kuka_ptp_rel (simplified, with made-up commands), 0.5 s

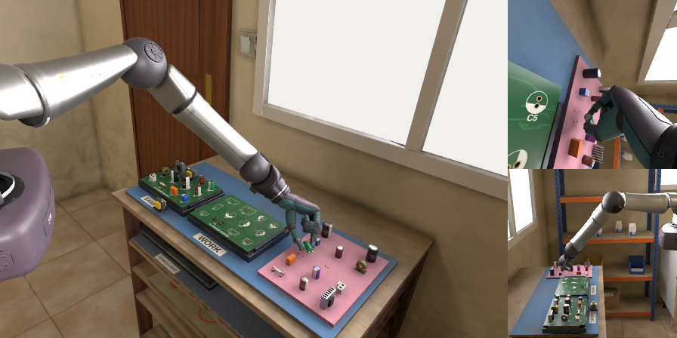R joints -35 85 -36 66 -36 27 62, 682 13 855, -10 -62 -78, 99 -15 0, 5, tips 15 31 124, 16 59 126, 6 44 67, -9 40 59, -21 40 53. Torso joints 830. Camera 215 -527 1407, 43 78 -45, 89 -46 6

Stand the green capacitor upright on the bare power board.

PTP_REL {A1 7.38, A2 -10.87, A3 6.66, A4 11.37, A5 -1.86, A6 -22.01, A7 -3.95}
GRIP(0.0)
SET_ring({ring_x -0.5, ring_y 1.0, ring_z 0.1})
